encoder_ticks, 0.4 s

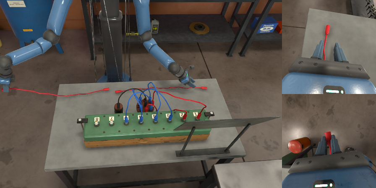R joints 36 32 69 -13 -86 -140, 538 -609 958, 8 -33 -94, -97 -22 0, 18. L joints 38 5 80 -42 -57 -115, 393 616 861, 4 74 -67, 100 -4 2, 36. Torso joints 766. Base. Camera 1398 158 2038, -61 5 -79, 2 100 5
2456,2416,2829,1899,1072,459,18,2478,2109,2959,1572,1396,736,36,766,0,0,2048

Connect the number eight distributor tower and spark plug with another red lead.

2456,2415,2829,1899,1074,458,0,2297,2028,3081,1570,1211,868,36,766,0,0,2048
